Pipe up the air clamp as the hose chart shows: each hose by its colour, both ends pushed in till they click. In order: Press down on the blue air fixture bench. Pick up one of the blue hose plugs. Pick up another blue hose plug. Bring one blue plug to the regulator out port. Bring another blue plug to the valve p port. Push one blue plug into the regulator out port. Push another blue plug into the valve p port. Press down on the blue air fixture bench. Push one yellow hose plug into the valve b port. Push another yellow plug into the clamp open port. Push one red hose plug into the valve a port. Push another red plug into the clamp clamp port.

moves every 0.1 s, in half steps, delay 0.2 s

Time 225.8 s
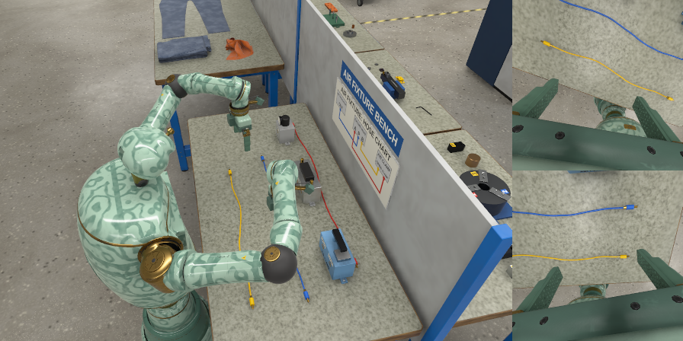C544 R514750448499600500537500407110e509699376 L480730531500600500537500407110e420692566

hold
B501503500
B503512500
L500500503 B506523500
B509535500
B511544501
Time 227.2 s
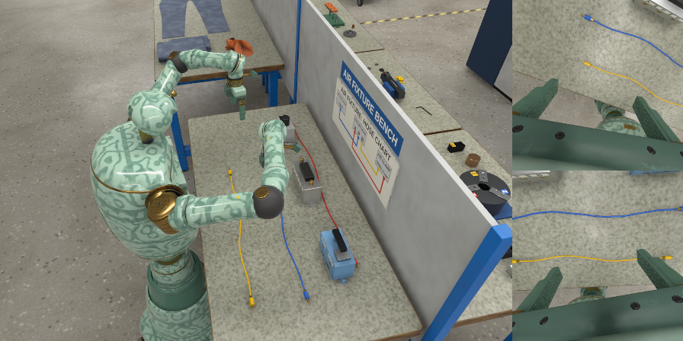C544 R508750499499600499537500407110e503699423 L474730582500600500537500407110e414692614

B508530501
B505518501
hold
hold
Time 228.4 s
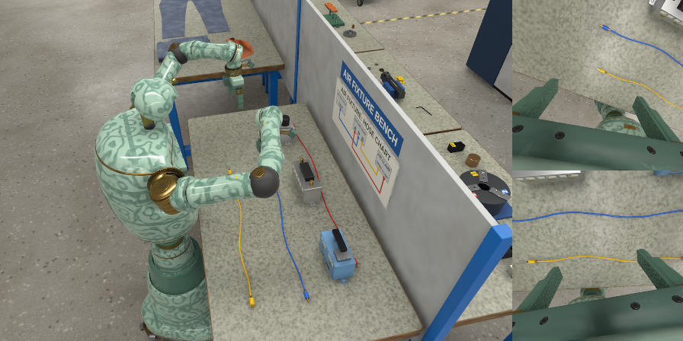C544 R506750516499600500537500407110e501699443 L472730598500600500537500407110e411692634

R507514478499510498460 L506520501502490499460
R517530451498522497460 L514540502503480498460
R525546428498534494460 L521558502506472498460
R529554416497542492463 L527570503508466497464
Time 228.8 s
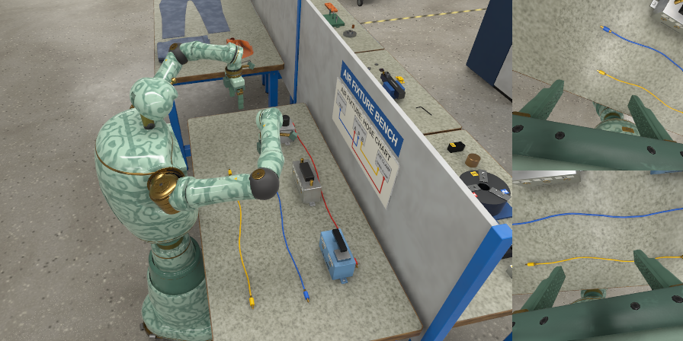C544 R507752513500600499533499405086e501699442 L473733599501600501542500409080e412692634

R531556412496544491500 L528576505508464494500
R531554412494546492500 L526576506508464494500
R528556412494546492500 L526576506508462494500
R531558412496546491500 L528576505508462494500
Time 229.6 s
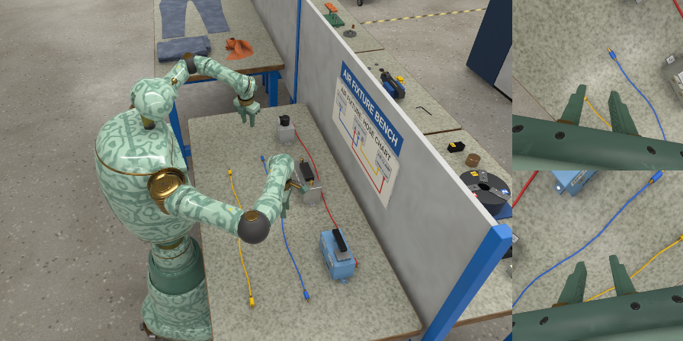C544 R520776476509599490468493406035e493713414 L484765601502599514583506444034e422703632

R530556410496548491500 L526576506508462494500
R530556410494546492500 L528576505508464494500
R528556412494544492500 L525576504508464494500
R528554412496544491500 L525576504508462494500
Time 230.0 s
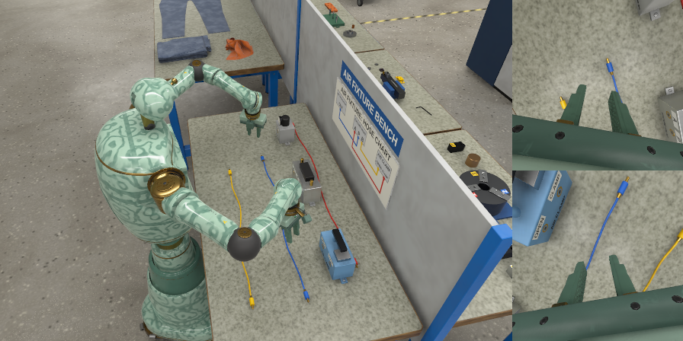C544 R527789457510598483436494424035e487719404 L490781602501598519595505469034e429710629

R528554412496544491500 L526574506508462494500
R528556412496542491500 L525574504508464494500
R525552421497538492500 L524568503507466495500
R522544431497534492500 L520560503507470495500
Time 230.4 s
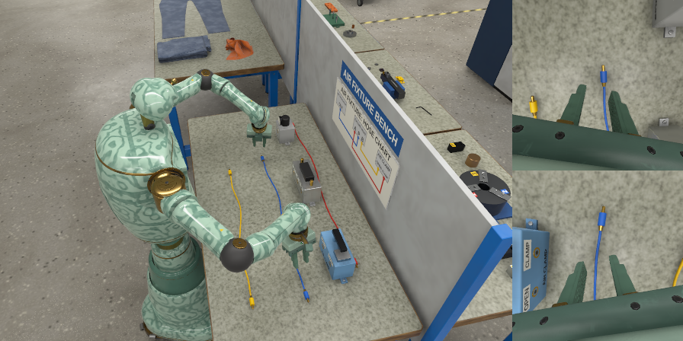C544 R533801437509597477414496449035e482724399 L496797604497597525600503497034e437718623

R518534443495530493500 L517548503504476495500
R513526456497522495500 L512536504502482496500
R507514478500512497500 L507520503503490498500
L502506499
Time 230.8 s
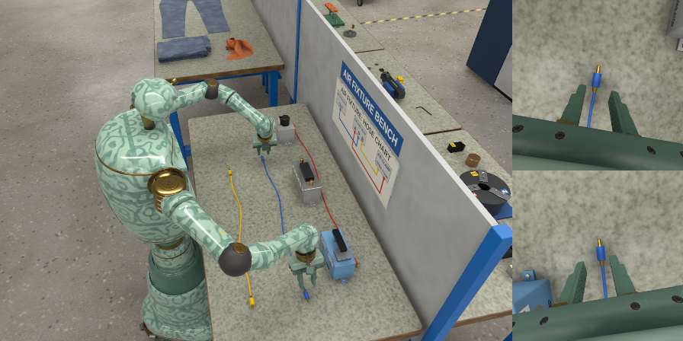C544 R537810423507596472404499471035e481727398 L500810604494596528598501518034e443726617

R500498500
hold
hold
hold
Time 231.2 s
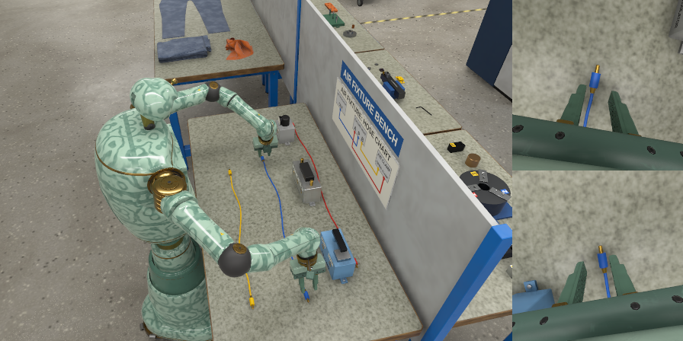C544 R538811421507596472403500475035e481728398 L500811604494596529598500520034e445728615

R498498501
hold
R498498501
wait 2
R492520503499504498500 L493516507
R487540506499508498500 L488534514
R489548505498508501500 L488544514
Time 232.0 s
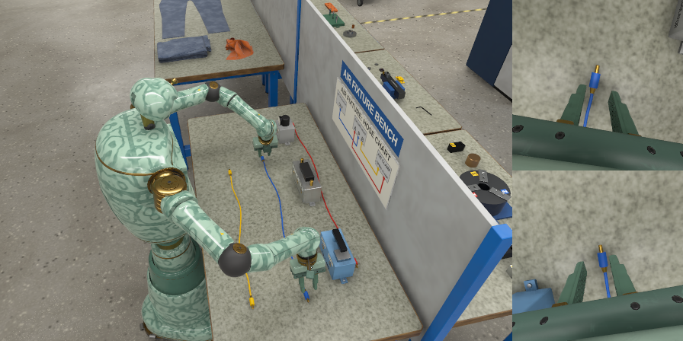C544 R538811422507596472403500474035e481728398 L500811604494596529598500520034e445728615

R493546505 L493542507
R497534502 L497532502
R498520501 L500520500
hold
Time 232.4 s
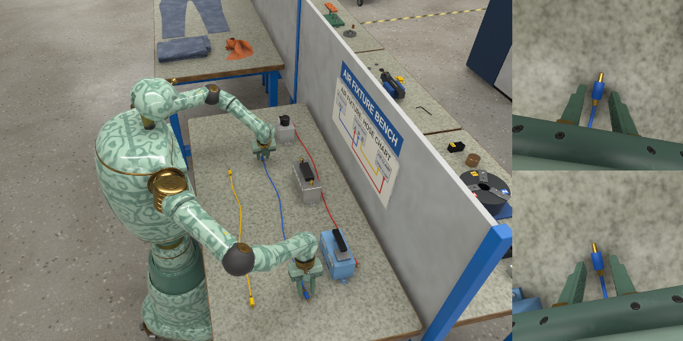C544 R536821423506595471402499479035e483732401 L498820607494596529598500520034e444733616

L499504498
hold
hold
R499502498502500499466 L499502498498500501466
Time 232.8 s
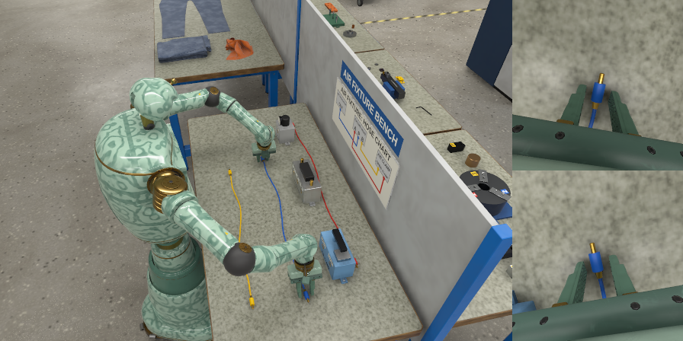C544 R536823423506595471402500479035e483733401 L498822607494595529598500520034e444735615

R500500500 L499500498
hold
hold
R500500500
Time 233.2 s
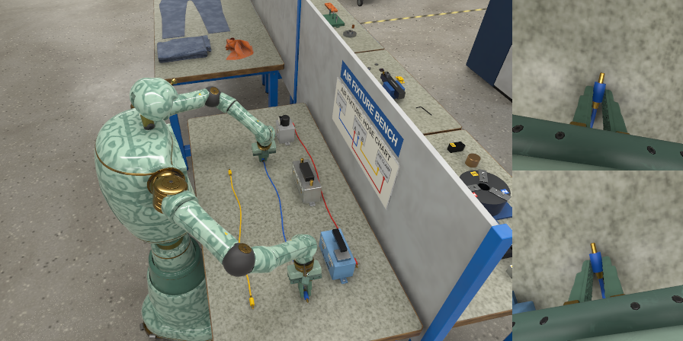C544 R536823423506596471402500479015e483732401 L498822607494596529598500520015e444735615

hold
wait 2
R500470500 L498478501
R499440506 L500454503
R496424530500490500500 L501430504500506500500
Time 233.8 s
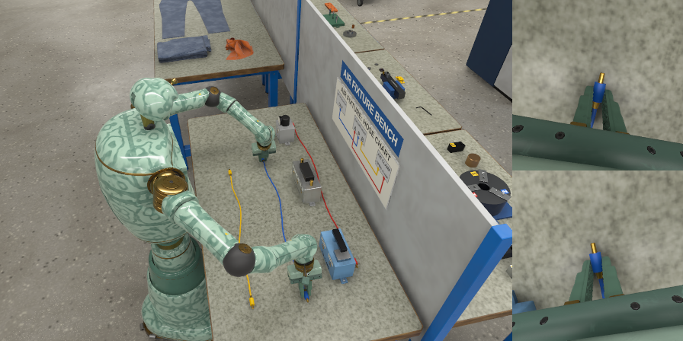C544 R536823423506596471402500479015e483732401 L498822607494596528598500520014e444735615

R492426557498480501500 L501424509500516500500
R491442585498470501500 L505436518500528500500
R491462602498464501500e533482533 L508456521500538500500
R491476612500462500500e540484543 L509472523500542500500
